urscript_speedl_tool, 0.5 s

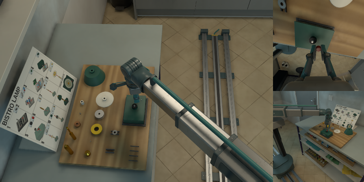R -92 1099 648, -1 100 0, -16 0 99, 15. Base. Camera 1218, -7 85 53, 100 8 0

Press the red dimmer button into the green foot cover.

speedl(in_tool([-0.010, 0.004, 0.034, 0.00, 0.00, 0.00]), a=5)
rq_move(235)
set_base([0.000, 0.000, 0.000])
